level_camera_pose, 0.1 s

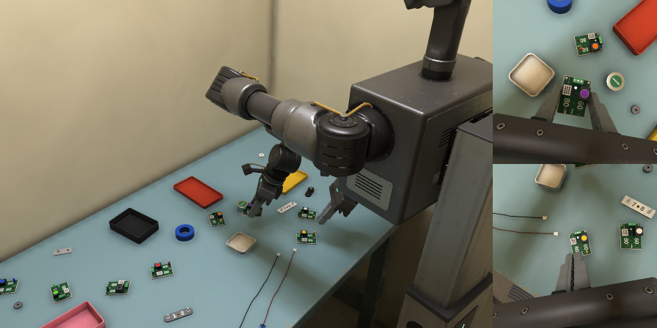R 227 863 1054, -50 87 2, 5 1 100, 2. L 25 879 1123, -42 90 6, 15 0 99, 44. Base. Camera 954, 0 54 84, 100 -1 0
R557716514450587502505501600002 L506720531458590506515500599044 B500500500

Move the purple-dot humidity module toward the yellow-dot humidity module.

R557716514450587502505501600000 L515722533458590506513500599034
